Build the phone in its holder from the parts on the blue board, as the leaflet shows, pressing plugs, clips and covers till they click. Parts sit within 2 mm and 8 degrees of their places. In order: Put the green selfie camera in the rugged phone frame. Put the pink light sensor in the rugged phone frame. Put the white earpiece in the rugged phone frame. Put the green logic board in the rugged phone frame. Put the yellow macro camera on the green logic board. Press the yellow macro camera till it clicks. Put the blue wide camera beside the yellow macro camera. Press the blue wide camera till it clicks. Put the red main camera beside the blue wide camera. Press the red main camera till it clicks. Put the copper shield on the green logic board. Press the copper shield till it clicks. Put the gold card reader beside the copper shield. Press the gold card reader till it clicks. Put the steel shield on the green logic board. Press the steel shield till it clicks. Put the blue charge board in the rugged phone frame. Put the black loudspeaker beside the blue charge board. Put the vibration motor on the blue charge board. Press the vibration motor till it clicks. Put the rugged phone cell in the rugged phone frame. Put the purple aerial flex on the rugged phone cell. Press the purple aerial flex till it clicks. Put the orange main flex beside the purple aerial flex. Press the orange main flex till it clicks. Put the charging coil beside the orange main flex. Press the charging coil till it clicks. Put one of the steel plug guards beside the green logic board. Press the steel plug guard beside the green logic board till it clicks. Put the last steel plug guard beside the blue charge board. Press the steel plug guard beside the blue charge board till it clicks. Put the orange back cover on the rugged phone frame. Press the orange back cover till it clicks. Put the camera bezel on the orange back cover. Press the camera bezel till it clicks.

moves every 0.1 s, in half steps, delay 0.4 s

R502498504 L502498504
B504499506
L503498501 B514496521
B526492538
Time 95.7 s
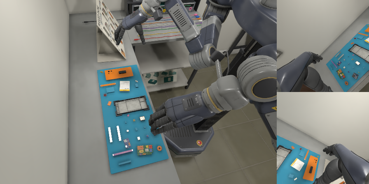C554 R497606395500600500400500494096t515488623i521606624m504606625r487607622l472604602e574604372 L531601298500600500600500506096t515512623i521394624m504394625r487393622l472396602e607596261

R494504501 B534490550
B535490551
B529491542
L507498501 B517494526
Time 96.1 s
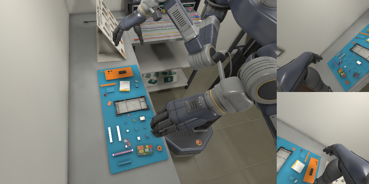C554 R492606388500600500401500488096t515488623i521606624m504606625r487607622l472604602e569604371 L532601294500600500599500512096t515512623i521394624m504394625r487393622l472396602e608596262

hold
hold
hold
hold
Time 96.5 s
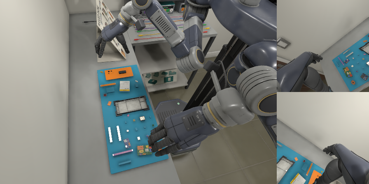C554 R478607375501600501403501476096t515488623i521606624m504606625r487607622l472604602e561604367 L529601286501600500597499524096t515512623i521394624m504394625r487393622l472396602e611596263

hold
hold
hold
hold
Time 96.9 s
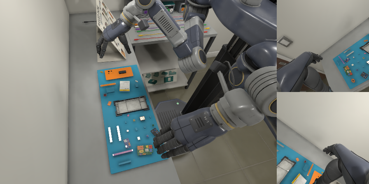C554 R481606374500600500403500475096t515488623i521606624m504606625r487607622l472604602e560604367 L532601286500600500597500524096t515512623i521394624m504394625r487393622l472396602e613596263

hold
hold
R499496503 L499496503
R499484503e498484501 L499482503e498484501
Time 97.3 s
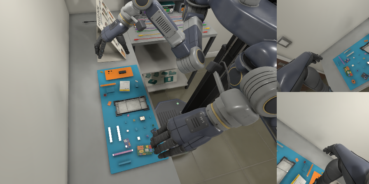C554 R480606374500600500403500475096t515488623i521606624m504606625r487607622l472604602e560604367 L531601286500600500597500524096t515512623i521394624m504394625r487393622l472396602e612596263

R502466504e500466500 L502464504e500468500
R504456503e500458500 L504454503e500458500
R504456503e500458500 L504456503e500458500
R502462504e500462500 L502462504e500462500
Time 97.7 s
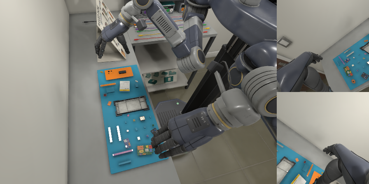C554 R480606374500600500403500475096t515488623i521606624m504606625r487607622l472604602e560604367 L531600286500600500597500524096t515512623i521394624m504394625r487393622l472396602e612596263

R502476504e500476500 L502478504e500478500
R501492502
L501498502
hold
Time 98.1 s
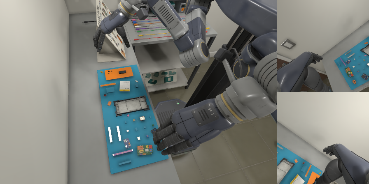C554 R480597374500600500403500475096t515488623i521606624m504606625r487607622l472604602e560596367 L531591286500600500597500524096t515512623i521394624m504394625r487393622l472396602e612587263

hold
hold
Lm500501500
Li498500500m500515500r500508501l500501501
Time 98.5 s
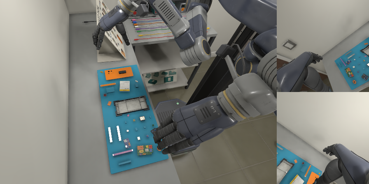C554 R480595374500600500403500475096t515488623i521606624m504606625r487607622l472604602e560593367 L531590286500600500597500524096t515512623i521394624m504394625r487393622l472396602e612585263

Li496500500m500547485r500538496l502520507
Li495500500m501555465r502563471l505552499
Lm502543453r502555450l507563471
Li498500500m502519463r502528451l505543452
Lr501505472l502514460
Ll500500484
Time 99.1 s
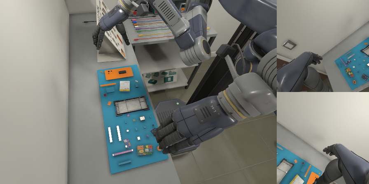C554 R480595374500600500403500475096t515488623i521606624m504606625r487607622l472604602e560593367 L531589286500600500597500524087t515512623i518395624m504426619r487418621l473407607e612585263

Lr500499497l501500498
Lr500500498l501500498
L501506497500504500500
L500520491501510497500l500499497
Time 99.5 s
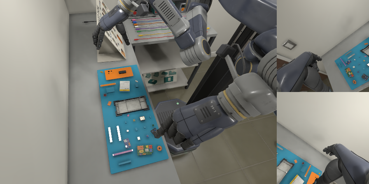C554 R480595374500600500403500475096t515488623i521606624m504606625r487607622l472604602e560593367 L531589286500600500597500524071t515512623i516395624m506457575r490460568l478461563e612585263

L498534483500518496500
L496550478500524496500
L496564473500530496500
L495578476500534496500e500578518
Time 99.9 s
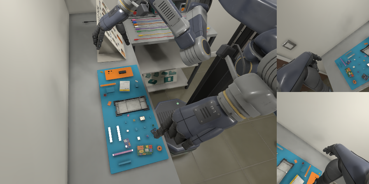C554 R480595374500600500403500475096t515488623i521606624m504606625r487607622l472604602e560593367 L531591285500600500597499522072t515512623i516395624m506457574r490460566l479461561e613587264

L494590478501538497500e499584525
L493600486502540499500e501582530
L494604492501542502500e501580535
L495600503500540504500e500572536
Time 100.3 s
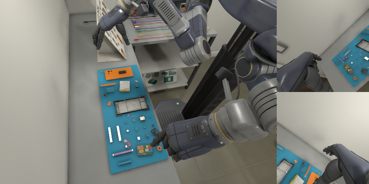C554 R480595374500600500403500475096t515488623i521606624m504606625r487607622l472604602e560592367 L530603279505600501600495503072t515512623i516395624m506457574r490460566l479461560e613600266

L495594509498536505500e500564536
L495582513499532507500e497554535
L496566515500526504500e497542530
L498546514500520504500
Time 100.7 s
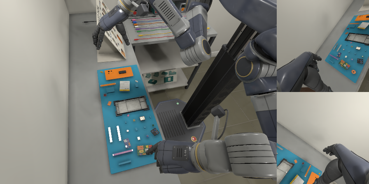C554 R480595374500600500403500475096t515488623i521606624m504606625r487607622l472604602e560592367 L528625276505600501596496473072t515512623i516394624m506457574r490460566l479461560e614617273

L499524512499512503500
L501508506
hold
hold
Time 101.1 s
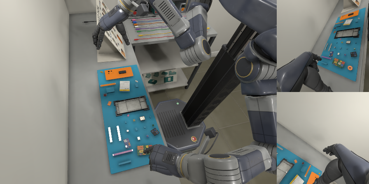C554 R480595374500600500403500475096t515488623i521606624m504606625r487607622l472604602e560592367 L527641278502600500589499454072t515512623i516395624m506457574r490460566l479461560e613626279

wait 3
L504496503
hold
L502496504
hold
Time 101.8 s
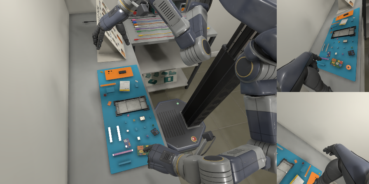C554 R480595374500600500403500475096t515488623i521606624m504606625r487607622l472604602e560592367 L526645279500600500586500449072t515512623i516395624m506457574r490460566l479461560e613627281

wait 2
Rt518509502i501507497m500503500r500501500
Rt548539497i502520490m500516497r499508497l499502499
Rt560569479i504529482m500529491r498521491l496506496
Rt538589459i505531476m500538481r497526486l492512490
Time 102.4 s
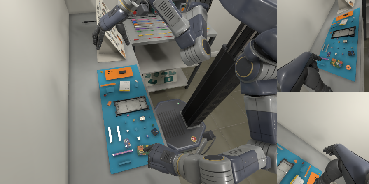C554 R480595374500600500403500475096t515488623i521606624m504606625r487607622l472604602e560592367 L527644279500600500586500449072t515512623i516395624m506457574r490460566l479461560e613627280

Rt500581455m501530481r496527481l491514487
Rt482551469m501516488l492513486
Rt483522487i501503496m500505495r498506495l495507493
Rt491505500i501501499m500494505r500498502
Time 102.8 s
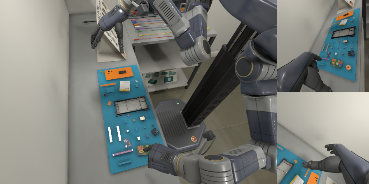C554 R480595374500600500403500475069t578550606i525633608m504635617r486626614l468609599e560592367 L527644279500600500586500449072t515512623i516395624m506457574r490460566l479461560e613627280

Rt493495509i502492507m500446522r501473517l500494505
Rt487487515i503483513m501400499r505420511l506456517
Rt479481515i502480514m501402458r507401471l515423496
Rt477484510i501484510m499442442r506427444l515427462
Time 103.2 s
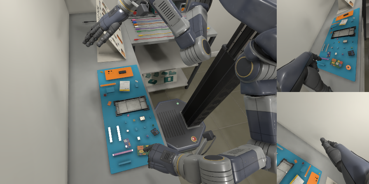C554 R480595374500600500403500475029t561600576i527639602m504650606r483640602l461620589e560592367 L527644279500600500586500449072t515512623i516395624m506457574r490460566l479461560e613627280

Rt485490505i500492504m500485461r503473449l519463452
Rt493496500
Rt499497500i500499500m500500493l499501488
Rm500501495r500501495l500501495
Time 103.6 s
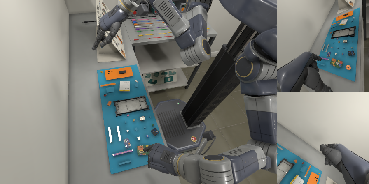C554 R480595374500600500403500475000t539584594i529616620m505541581r490539585l472543588e560592367 L527644279500600500586500449072t515512623i516395624m506457574r490460566l479461560e613627280

R500496504498500501500l500501497
R498490505496502502500t500499500i501503498
R494482510492506506500i501503498e487506504
R488472512486508509500e477508507
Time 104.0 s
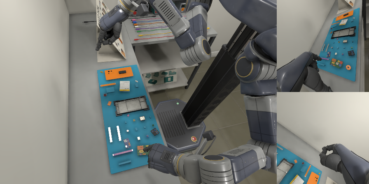C554 R480595374500600500403500475000t533579594i528608623m505540565r490537562l478537556e560592367 L527644279500600500586500449072t515512623i516395624m506457574r490460566l479461560e613627280

R484464517483510510500e469506509
R481454520480514514500e463506511
R480446523478516515500e458508514
R480440527476514518500e453510518
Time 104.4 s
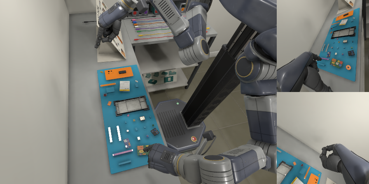C554 R478591375496600495402495479000t533578594i528607624m505540564r490537559l478538555e557593367 L527644279500600500586500449072t515512623i516395624m506457574r490460566l479461560e613627281

R481436534476514523500e446514526
R482434540476516525500e445520529
R485436543478516528500e440526538
R489442545483516528500e439536545
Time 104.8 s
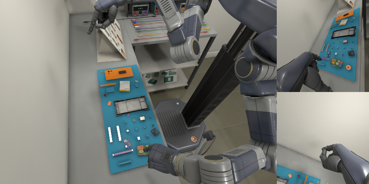C554 R473582378486597482402484490000t533578594i528607624m505540564r490537559l478538555e551594369 L527644279500600500586500449072t515512623i516395624m506457574r490460566l479461560e613628280

R490454549488516530500e440544556
R494468552494516529500e441554566
R497484553500514529500e446564577
R500500551504514527500e458572587
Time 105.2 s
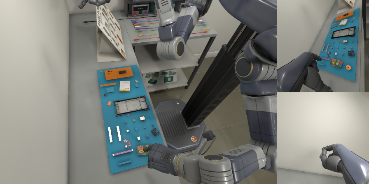C554 R468566387461587469408462507000t533578594i529607624m505540564r490537559l478538555e535600378 L527644279500600500586500449072t515512623i516395624m506457574r490460566l479461560e613627280

R503516547508512525500e471578596
R507532543510508522500e483582604
R513544536513502518500e497580608
R517552530514498511500e510572608
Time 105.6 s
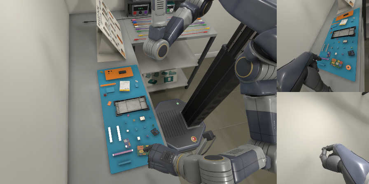C554 R466561398440576474420443518000t533578594i529607624m505540564r490537559l478538555e524613395 L527644279500600500586500449072t515512623i516395624m506457574r490460566l479461560e613627280

R518558523516494506500e519562604
R516562519518488500500e524552600
R512566516521486492500e524538591
R507564519525484488500e520524583
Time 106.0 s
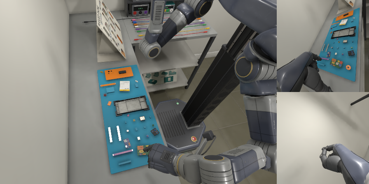C554 R467569405430569482429432515000t533578594i529607624m505540564r490537559l478538555e522626412 L527644279500600500586500449072t515512623i516395624m506457574r490460566l479461560e613628280

R501564524531482485500e517514581
R497566530533482482500e515508577
R495566536534482479500e514502575
R498566541533480477500e518498574
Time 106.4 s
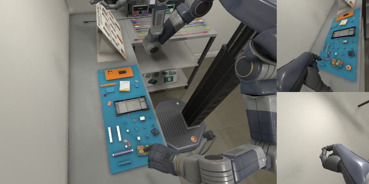C554 R470583409433573487427432499000t533578594i529607624m505540564r490537559l478538555e526637434 L527644279500600500586500449072t515512623i516395624m506457574r490460566l479461560e613627281

R502566546531478476500e521496572
R510566548528478475500e528496567
R515566550525480474500e532496562
R522564549521480474500e536496560
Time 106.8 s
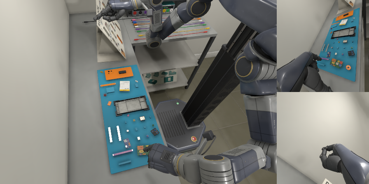C554 R469600417446584500420449469000t533578594i529607624m505540564r490537559l478538555e531640455 L527644279500600500586500449072t515512623i516395624m506457574r490460566l479461560e613627280

R526562550516480474500e540498556
R532558549513480476500e542498551
R535554545508480476500e544496545
R538548542507482477500e543496539
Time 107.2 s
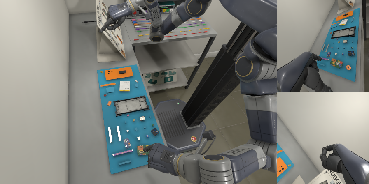C554 R473615427462592510419472448000t533578594i529607624m505540564r490537559l478538555e539639469 L527644280500600500586500449072t515512623i516395624m506457574r490460566l479461560e613627281

R539542539503482479500e545496534
R542540535499482480500e545496529
R542536531498484481500e543496526
R540530527497486484500e540496523
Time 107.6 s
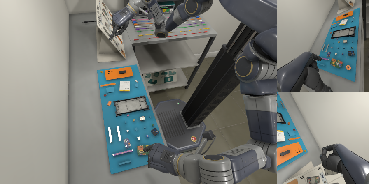C554 R479626436476596512424489436000t533578594i529607624m505540564r490537559l478538555e546639477 L527644280501600500586500449072t515512623i516395624m506457574r490460566l479461560e613628280

R538524524496488487500e538496519
R536520520494488487500e536498514
R533516517493490490500e532498511
R529514515494492492500e529498508
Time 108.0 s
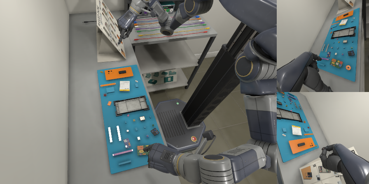C554 R490635444489599510433500426000t533578594i529607624m505540564r490537559l478538555e559638484 L527644280500600500586500449072t515512623i516395624m506457574r490460566l479461560e613627280

R525512510494492492500e524496508
R521508507495494494500e520496506
R517506507496496495500e517498503
R514504506496498497500e512500503
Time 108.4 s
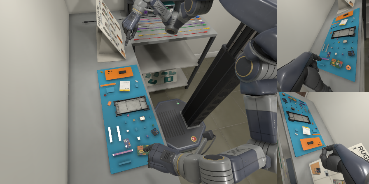C554 R497639448496600504439501421000t533578594i529607624m505540564r490537559l478538555e566638487 L527644280501600500586500449072t515512623i516395624m506457574r490460566l479461560e613627280

R509502505497498499500
hold
hold
hold
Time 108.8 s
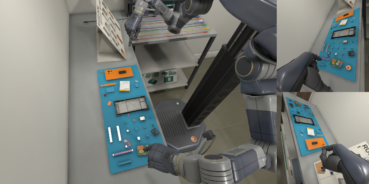C554 R501641449500600501441500419000t533578594i529607624m505540564r490537559l478538555e570638487 L527644280501600500586500449072t515512623i516395624m506457574r490460566l479461560e613627280

hold
hold
R504498500
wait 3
L502508513501506502500t500492501i500508501
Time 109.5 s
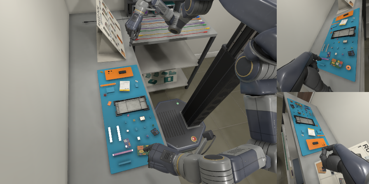C554 R501641449500600500442500419000t533578594i529607624m505540564r490537559l478538555e571638487 L527644280501600500586500449072t515512623i516395624m506457574r490460566l479461560e613627280

L502516528501512502500t500488501i500511501
L501526544500520500500t500487501i500512501
L500534555500526500500t500489498i499513492
R501500502 L501540566500530500500t500489491i500514486
L501544571498532501500t501487483i501513483
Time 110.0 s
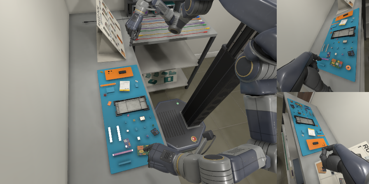C554 R501641449500600500442500419000t533578594i529607624m505540564r490537559l478538555e571638487 L527645281500600500585500447065t515508624i516400625m506457574r490460566l479461560e613629282

L500546573498534501500t500490485i501510489e492516515
L501546575500534500500t500489490i501510496
L503546574502534499500t500489496i501510499
L502544572500534500500t501490499i501512500
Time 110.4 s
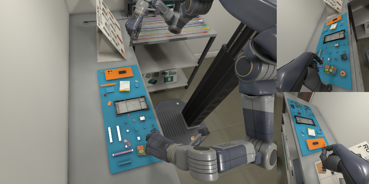C554 R501641449500600500442500419000t533578594i529607624m505540564r490537559l478538555e571638487 L526653294500600500572500431039t516492620i515419615m506457574r490460566l479461560e611634286

L501542566501532502500t502491500i501508500
L502538559501528502500t501494500
L502528546500522500500t501496500i501503500
L501518535500516500500t500498499i501503499
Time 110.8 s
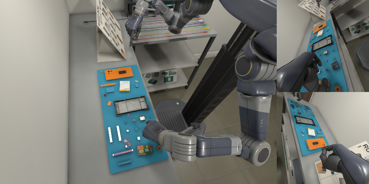C554 R501641449500600500442500419000t533578594i529607624m505540564r490537559l478538555e571638487 L526663308500600500555500416022t516480607i517429608m506457574r490460566l479461560e609636288

L502510517t500495497i502512495m500500498r500500498l500500498
Lt500498500i500501500m500499500r501500500l501500500
Lt500497499i500503499r501500500
Lt500500501i499495502r500500501l500500501
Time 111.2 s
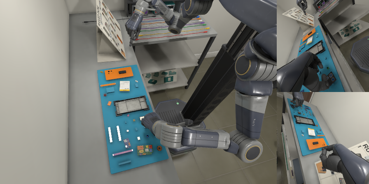C554 R501641449500600500442500419000t533578594i529607624m505540564r490537559l478538555e571638487 L526671321500600500536500407008t517470607i518437608m506457574r490460566l479461560e606639291

Li499497501
hold
hold
L502500499
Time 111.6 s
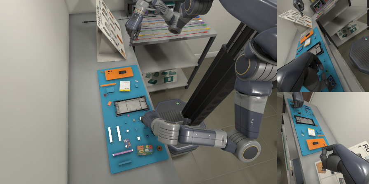C554 R501641449500600500442500419000t533578594i529607624m505540564r490537559l478538555e571638487 L526672323500600500533500406002t518467606i519443606m506456574r491460566l479461559e605639292

hold
L502500499
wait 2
L509506505
L514512506e513502505
L510512506502500499500
L505510502
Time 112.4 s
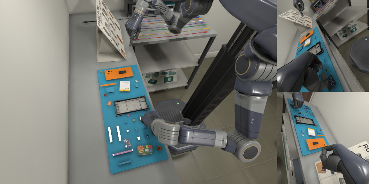C554 R501641449500600500442500419000t533578594i529607624m505540564r490537559l478538555e571638487 L526672323500600500533500406004t517467606i518440607m506456574r490460566l478461560e605639292

L503510501500500500500
L500506500
L500502500
hold
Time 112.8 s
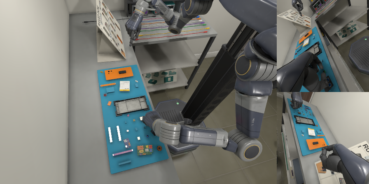C554 R501641449500600500442500419000t533578594i529607624m505540564r490537559l478538555e571638487 L528675324500600501533501406004t517467606i518440607m506456574r490460566l478461560e607640293

hold
Lt500495500i500504500
hold
Li501505500
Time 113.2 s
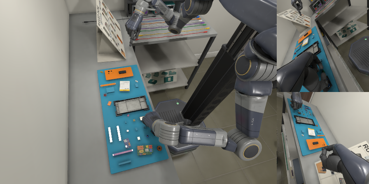C554 R501641449500600500442500419000t533578594i529607624m505540564r490537559l478538555e571638487 L527676324500600500533500406004t517467606i518440607m506456574r490460566l478461560e607640293

Li501505500
Lt500501500i500502500
Lt500501499i500501499m500500499r500500499l501500499
Lm500500497r500500498l501500497
Lt500498499i500502499r500500497
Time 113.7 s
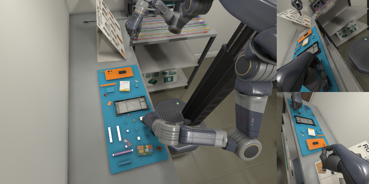C554 R501641449500600500442500419000t533578594i529607624m505540564r490537559l478538555e571638487 L527676324500600500533500406000t517463606i519444608m506456574r490460566l478461560e607640293

L503496501i500503499m500500497r500500497
L503490501m500500497l500499498
L502486499r500499498
L502486499
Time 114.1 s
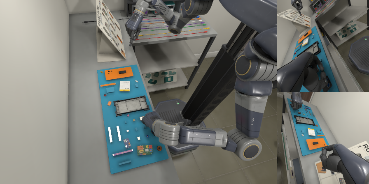C554 R501641449500600500442500419000t533578594i529607624m505540564r490537559l478538555e571638487 L527676324500600500533500406000t517464606i519445607m506456572r490460564l479461557e607640293

L495486504l500500499
L482488513503500501500m500500499
L464490522
L448492530504500500500
